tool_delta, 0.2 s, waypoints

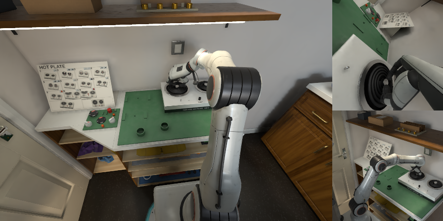R 79 531 763, 9 91 40, -98 0 22, 9, tips 24 44 155, 25 85 157, 9 64 89, -14 61 79, -31 60 72. Base. Head -7 46. Camera 631, 0 72 70, 100 0 0

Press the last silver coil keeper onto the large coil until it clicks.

R502499501499500497491t501509496i502491496m500500500r500500500l500500501
